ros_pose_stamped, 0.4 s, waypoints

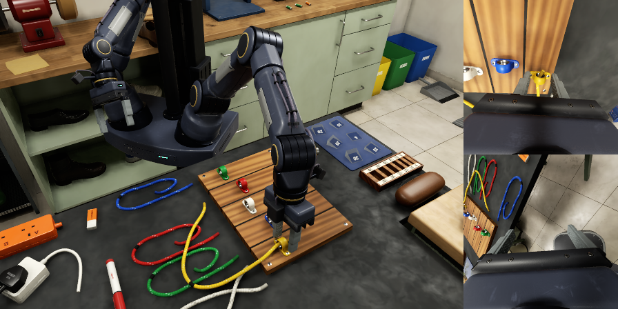R 291 -3 956, 44 39 -80, -1 -90 -44, 110. L 480 565 905, 14 5 -99, 58 80 12, 42. Camera 979 638 1558, -72 -28 -64, -36 93 -1
right_pose: {position: {x: 0.2914, y: -0.0026, z: 0.9563}, orientation: {x: -0.948, y: 0.055, z: -0.221, w: 0.221}}
right_gripper: {position: 0.1100}
left_pose: {position: {x: 0.4800, y: 0.5654, z: 0.9050}, orientation: {x: 0.310, y: 0.948, z: 0.044, w: 0.061}}
left_gripper: {position: 0.0425}

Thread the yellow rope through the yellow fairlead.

right_pose: {position: {x: 0.2915, y: -0.0028, z: 0.9563}, orientation: {x: -0.948, y: 0.055, z: -0.222, w: 0.221}}
left_pose: {position: {x: 0.4710, y: 0.5751, z: 0.8950}, orientation: {x: 0.337, y: 0.940, z: 0.022, w: 0.055}}
